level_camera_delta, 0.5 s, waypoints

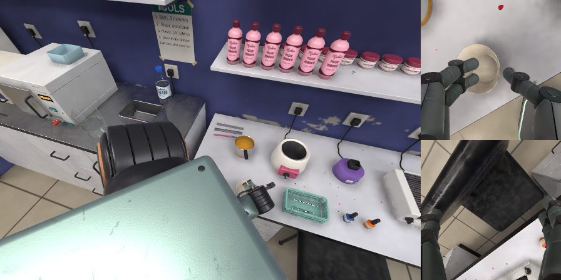R 546 642 -65, 0 100 0, -46 0 89, 126, tips 0 -75 146, 12 74 147, -12 74 147. L 184 755 338, 14 86 48, 50 36 -79, 31, tips 0 24 145, 12 -24 147, -12 -23 147. Camera 1611, 0 76 65, 100 0 0

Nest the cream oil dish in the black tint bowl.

R500500500 L498538499500500500501t500500500i500499500m500500500
